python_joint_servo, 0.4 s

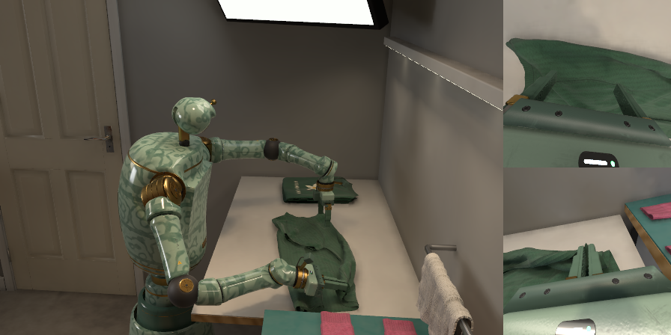R joints 38 47 -42 100 1 -33 -110, 661 -272 878, 96 17 -23, 18 -98 0, 7. L joints 97 28 -89 73 120 -107 -88, 603 183 894, 0 0 -100, 23 -97 0, 106. Torso joints 256. Base. Camera 575 -1563 1708, -14 93 -33, 99 14 -1
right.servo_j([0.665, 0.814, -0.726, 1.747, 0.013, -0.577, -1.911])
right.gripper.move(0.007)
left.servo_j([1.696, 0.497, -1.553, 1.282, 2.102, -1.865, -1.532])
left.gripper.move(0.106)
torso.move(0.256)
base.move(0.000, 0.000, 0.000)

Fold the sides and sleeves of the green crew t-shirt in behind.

right.servo_j([0.570, 0.882, -0.685, 1.859, 0.000, -0.612, -1.863])
right.gripper.move(0.004)
